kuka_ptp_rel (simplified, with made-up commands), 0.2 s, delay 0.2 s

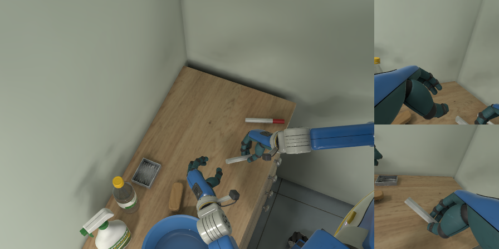R joints 10 28 -44 105 1 -60 85, 492 -65 884, 8 42 -90, 93 -35 -8, 10, tips 15 35 124, 23 60 125, 6 61 125. L joints -4 21 -20 106 40 -28 38, 523 71 979, 24 -79 -56, -97 -20 -14, 33, tips 15 -23 124, 24 -71 126, 6 -70 125. Torso joints 787. Base. Camera 119 457 2247, 38 -30 -87, -71 -70 -7

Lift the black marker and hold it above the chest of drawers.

R: PTP_REL {A1 3.08, A2 2.83, A3 -1.61, A4 -2.69, A5 7.47, A6 8.14, A7 -5.01}
R: GRIP(0.0)
L: PTP_REL {A1 0.10, A2 -0.98, A3 -0.45, A4 -0.85, A5 -0.81, A6 0.44, A7 -0.16}
